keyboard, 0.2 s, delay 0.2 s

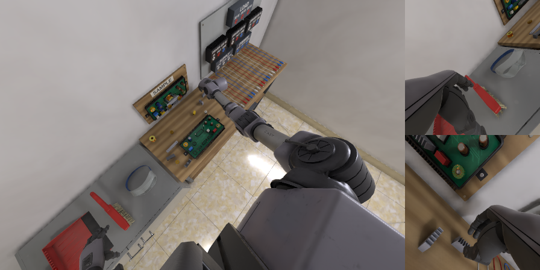R 12 793 645, 1 97 22, -75 -14 65, 24, tips 15 27 124, 22 66 125, 5 67 125, -11 40 66, -27 38 60. L -385 691 -212, -9 100 -1, 63 5 -78, 96, tips 15 12 123, 26 -105 124, 5 -106 125, -16 -106 122, -40 -102 103. Base. Camera 1666, 0 93 36, 100 0 0

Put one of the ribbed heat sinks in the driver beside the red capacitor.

R> a1 f12 s1 x11 thumb 0 2 0 index -1 -3 0 middle 0 -3 0
